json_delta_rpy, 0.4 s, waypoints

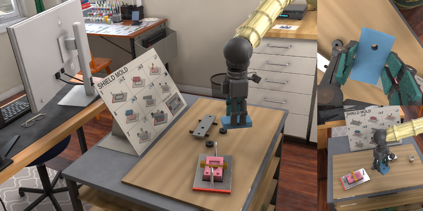R 565 159 133, 0 0 -100, -60 80 0, 53. Camera 176 1083 698, 55 -70 -46, -81 -58 -9

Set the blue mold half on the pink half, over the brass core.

{"arm": {"position": {"x": -3.6, "y": 108.6, "z": 15.8}, "rotation": {"roll": 0.3, "pitch": 0.1, "yaw": 45.2}, "grip": 0.46}}
